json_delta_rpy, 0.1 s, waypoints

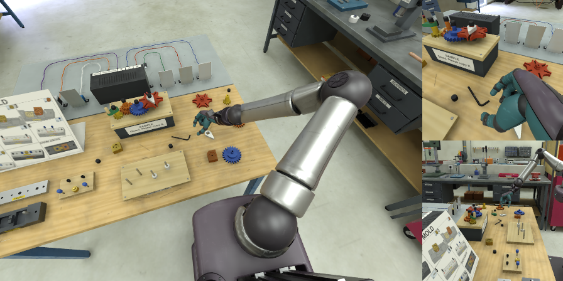R 535 117 117, -14 57 -81, 97 24 0, 22, tips 15 21 125, 15 73 125, 6 43 74, -10 40 66, -22 39 59. Base. Camera 11 141 837, 53 -9 -85, -17 -99 0

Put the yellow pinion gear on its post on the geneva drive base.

{"arm": {"position": {"x": 40.4, "y": -56.9, "z": -0.3}, "rotation": {"roll": 1.5, "pitch": 0.4, "yaw": -10.0}, "thumb": {"thumb_x": -0.1, "thumb_y": -0.8, "thumb_z": 0.0}, "index": {"index_x": -0.1, "index_y": -0.2, "index_z": 0.0}, "middle": {"middle_x": -0.1, "middle_y": 0.1, "middle_z": 0.2}, "ring": {"ring_x": -0.1, "ring_y": 0.0, "ring_z": 0.1}, "little": {"little_x": 0.4, "little_y": 0.0, "little_z": -0.7}}, "base": {"forward": -0.3, "left": 0.6, "turn_left": 0.0}}
